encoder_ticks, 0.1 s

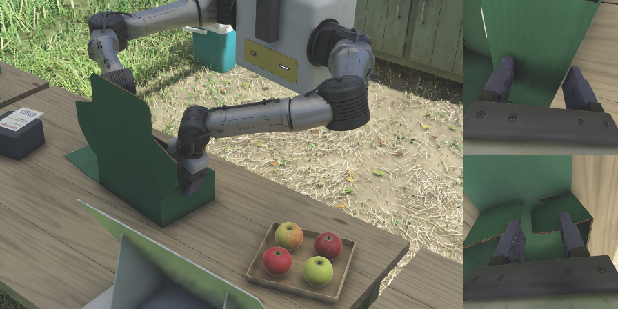R joints 85 21 -88 87 92 -93 -26, 540 -55 889, -13 0 -99, -99 -3 13, 48. L joints 101 41 -112 97 109 -60 51, 552 167 894, 1 -32 -95, -3 95 -32, 68. Torso joints 232. Base. Camera 1420 1267 1846, -58 -62 -54, -74 68 1
3019,2286,1046,3035,3100,987,1758,48,3201,2516,777,3157,3286,1367,2628,68,232,0,0,2048

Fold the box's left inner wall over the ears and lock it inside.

3013,2286,1041,3036,3093,993,1757,49,3223,2464,736,3152,3232,1318,2691,64,232,0,0,2048
